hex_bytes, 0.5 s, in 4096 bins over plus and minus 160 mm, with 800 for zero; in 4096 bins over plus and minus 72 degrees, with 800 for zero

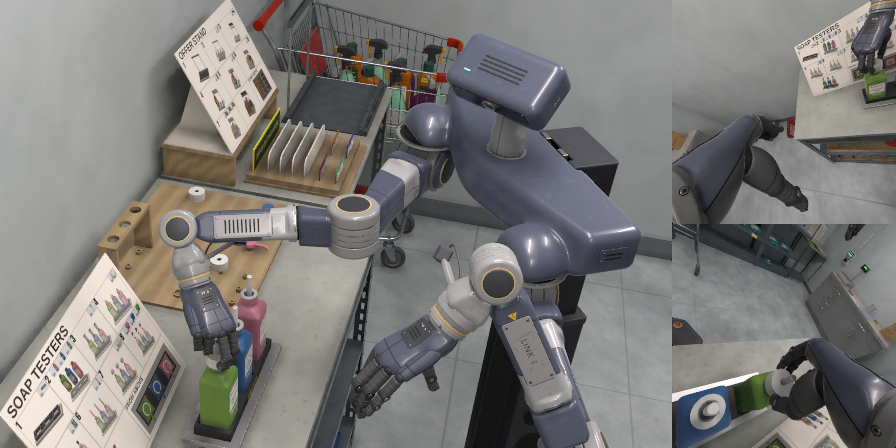R -139 1090 1142, 0 100 0, 55 0 -84, 34, tips 14 21 124, 24 70 126, 6 70 126, -10 43 56, -22 42 51. L 143 906 889, 0 100 0, 96 0 29, 96, tips 15 12 123, 21 -106 124, 4 -106 125, -13 -107 122, -28 -104 102. Base. Camera 1286, 4 57 82, 100 -6 0

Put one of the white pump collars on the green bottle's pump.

7F68098078047FBE0BCBF800800800800800800800800800800800800800800800800800800800800800000800800800800800800800800800800800800800800800800800800
